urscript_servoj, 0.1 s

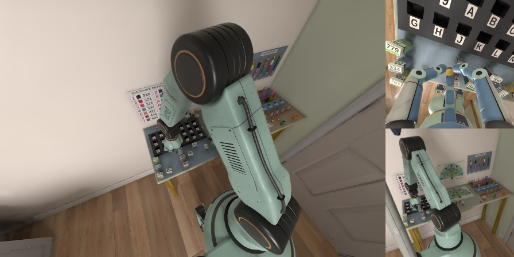R joints -18 28 121 -5 24 124, 379 132 870, 1 0 -100, -20 -98 0, 15, tips 0 -16 147, 13 7 147, -13 8 146. Torso joints 290. Base. Camera 38 180 1532, 54 -25 -81, -42 -91 0
servoj([-0.3175, 0.4953, 2.1159, -0.0871, 0.4116, 2.1722])
rq_move(228)
set_thumb([0.000, -0.016, 0.147])
set_index([0.013, 0.007, 0.147])
set_middle([-0.013, 0.008, 0.146])
set_torso([0.290])
set_base([0.000, 0.000, 0.0000])

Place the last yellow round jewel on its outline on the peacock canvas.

servoj([-0.2050, 0.4492, 2.1645, -0.0542, 0.4047, 2.0566])
rq_move(255)
set_thumb([0.000, -0.014, 0.146])
set_index([0.011, 0.006, 0.145])
set_middle([-0.011, 0.006, 0.145])
